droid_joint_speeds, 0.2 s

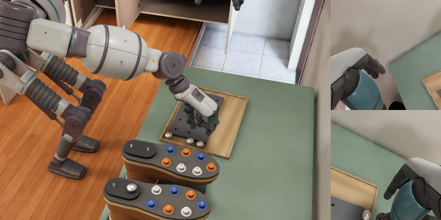R joints -1 127 23 106 75 -43 69, 794 -424 111, 0 0 -100, 97 -26 0, 19, tips 22 31 153, 23 85 155, 9 55 92. L joints 142 27 -76 100 72 -97 70, 760 -24 346, 0 0 -100, -100 0 0, 119, tips 22 14 152, 30 -130 154, 6 -130 154. Torso joints 270. Base. Camera 921 -1332 1052, -19 70 -69, 97 26 0

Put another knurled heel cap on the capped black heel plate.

[-0.22, -0.05, 0.02, -0.04, -0.06, 0.38, -0.38, 0.84, 0.000, 0.000, 0.000, 0.000, 0.000, 0.000, 0.000, 0.000, 0.000, 0.00, 0.00, 0.00, 0.00, 0.00, 0.00, 0.00, 0.00, 0.000, 0.000, 0.000, 0.000, 0.000, 0.000, 0.000, 0.000, 0.000, 0.000, 0.000, 0.000, 0.00]
